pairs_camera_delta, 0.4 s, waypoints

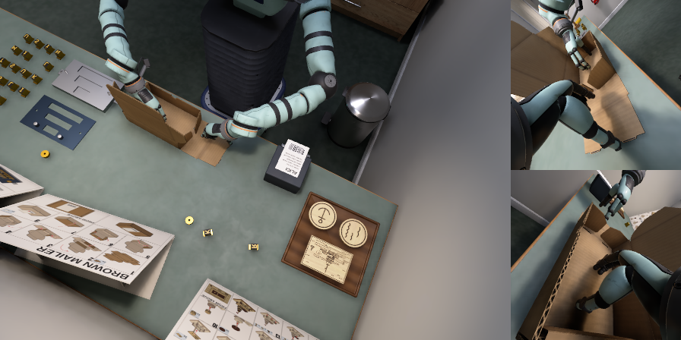R -344 -197 1121, -8 36 93, 67 71 -22, 61, tips 13 2 105, 18 76 105, 3 76 105. L -133 -105 1080, -8 35 93, 97 26 -1, 59, tips 13 11 103, 13 -86 105, 5 -36 63. Base. Camera 1022, 8 -35 -93

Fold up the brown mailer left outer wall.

R: position x=-2 y=+5 z=+15 rotation rx=+0.7 ry=+0.1 rz=-0.3 grip=+1 thumb thumb_x=-2 thumb_y=+4 thumb_z=+1 index index_x=+0 index_y=+1 index_z=+0 middle middle_x=+1 middle_y=+9 middle_z=+0 | L: position x=-1 y=+5 z=+3 rotation rx=+0.2 ry=+0.0 rz=-0.1 grip=-3 thumb thumb_x=+0 thumb_y=-4 thumb_z=+1 index index_x=+0 index_y=+1 index_z=+0 middle middle_x=+0 middle_y=+0 middle_z=+0
